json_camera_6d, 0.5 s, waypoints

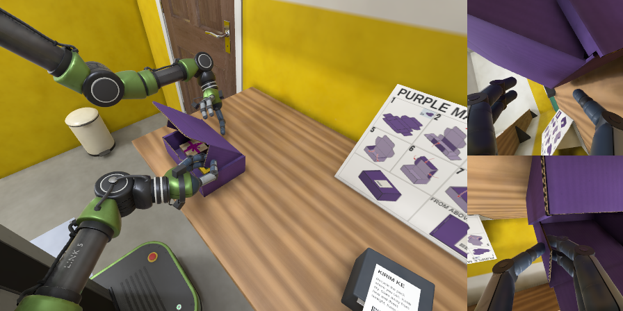R -63 19 590, 53 -40 75, -84 -37 40, 0, tips 0 -7 144, 12 8 147, -12 7 146. L -60 -111 738, 14 84 -52, 40 43 81, 88, tips 0 53 145, 12 -52 147, -12 -52 146. Base. Camera 1371, -3 -70 -71
{"right": {"position": [-0.063, 0.019, 0.590], "rotation": [-0.119, 0.838, 0.532, -0.837, -0.373, 0.400], "gripper": 0.000, "thumb": [0.000, -0.007, 0.144], "index": [0.012, 0.008, 0.147], "middle": [-0.012, 0.007, 0.146]}, "left": {"position": [-0.060, -0.111, 0.738], "rotation": [-0.905, 0.320, 0.280, 0.402, 0.430, 0.809], "gripper": 0.088, "thumb": [0.000, 0.053, 0.145], "index": [0.012, -0.052, 0.147], "middle": [-0.012, -0.052, 0.146]}, "base": [0.000, 0.000, 0.000]}

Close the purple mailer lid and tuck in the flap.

{"right": {"position": [-0.063, 0.021, 0.591], "rotation": [-0.123, 0.842, 0.526, -0.839, -0.371, 0.398], "gripper": 0.000, "thumb": [0.000, 0.005, 0.139], "index": [0.012, -0.014, 0.134], "middle": [-0.012, -0.003, 0.141]}, "left": {"position": [-0.059, -0.101, 0.732], "rotation": [-0.906, 0.318, 0.279, 0.400, 0.430, 0.810], "gripper": 0.088, "thumb": [0.000, 0.054, 0.145], "index": [0.012, -0.052, 0.146], "middle": [-0.012, -0.052, 0.146]}, "base": [0.000, 0.000, 0.000]}
